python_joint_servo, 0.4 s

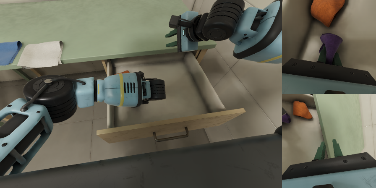R joints 115 52 -77 113 56 -59 -31, 629 -183 894, 68 30 -67, 70 1 72, 25. L joints 107 -6 -106 75 49 -94 94, 532 -22 647, 42 37 -83, 17 -93 -32, 16. Torso joints 291. Base. Head -8 58. Camera 217 -10 1177, 52 -7 -85, -14 -99 0
right.servo_j([2.013, 0.907, -1.352, 1.970, 0.980, -1.030, -0.538])
right.gripper.move(0.025)
left.servo_j([1.862, -0.099, -1.844, 1.316, 0.859, -1.642, 1.644])
left.gripper.move(0.016)
torso.move(0.291)
base.move(0.000, 0.000, 0.000)
head.move(-0.140, 1.014)

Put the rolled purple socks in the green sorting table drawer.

right.servo_j([2.012, 0.907, -1.353, 1.969, 0.979, -1.028, -0.538])
left.servo_j([1.857, 0.052, -1.813, 1.502, 0.792, -1.467, 1.659])
left.gripper.move(0.009)
head.move(-0.139, 1.012)
